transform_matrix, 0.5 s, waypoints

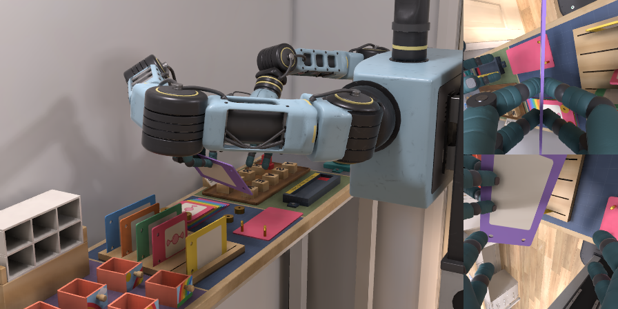R 380 -6 1018, -6 67 -74, 7 -74 -67, 102, tips 19 -60 131, 19 59 131, -19 59 131, -19 -59 131. L 432 89 1018, -20 -55 -81, 27 77 -58, 0, tips 19 7 128, 19 -5 128, -19 -5 128, -19 6 128. Base. Camera -336 1298 1455, 48 -83 -29, -87 -50 -1
right matrix: 0.996 0.069 -0.057 0.380 0.089 -0.739 0.668 -0.006 0.004 -0.670 -0.742 1.018; gripper: 0.102; thumb: 0.019 -0.060 0.131; index: 0.019 0.059 0.131; middle: -0.019 0.059 0.131; ring: -0.019 -0.059 0.131
left matrix: -0.942 0.268 -0.202 0.432 0.336 0.768 -0.546 0.089 0.009 -0.582 -0.813 1.018; gripper: 0.000; thumb: 0.019 0.007 0.128; index: 0.019 -0.005 0.128; middle: -0.019 -0.005 0.128; ring: -0.019 0.006 0.128
base: 0.000 0.000 0.000

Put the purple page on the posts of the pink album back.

right matrix: 0.996 0.069 -0.056 0.380 0.089 -0.739 0.668 -0.006 0.005 -0.671 -0.742 1.018; gripper: 0.103
left matrix: -0.997 -0.057 0.056 0.439 -0.079 0.671 -0.738 0.065 0.004 -0.740 -0.673 1.000; thumb: 0.019 -0.019 0.111; index: 0.019 0.032 0.095; middle: -0.019 0.032 0.095; ring: -0.019 -0.032 0.095
